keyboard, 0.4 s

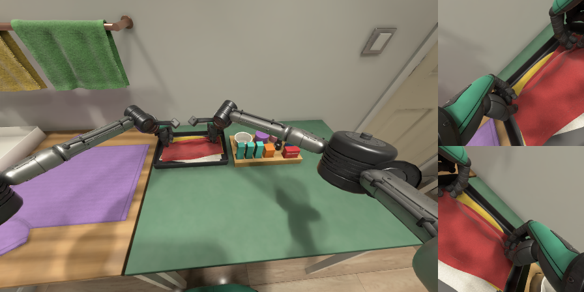R -19 470 522, 0 100 -1, -27 1 96, 3, tips 16 37 124, 23 55 126, 6 55 125, -10 40 65, -21 39 59. L -214 474 502, 0 100 -1, -8 -1 -100, 9, tips 15 -35 124, 24 -58 126, 6 -59 125, -10 -40 66, -21 -39 60. Base. Head -5 36. Camera 1280, 1 70 71, 100 -1 0

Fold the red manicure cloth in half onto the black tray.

R> r7 z10 thumb -1 -4 0 index 1 4 0 middle 0 6 0 L> r5 z7 thumb 0 3 0 index 0 -4 -1 middle 0 -4 1
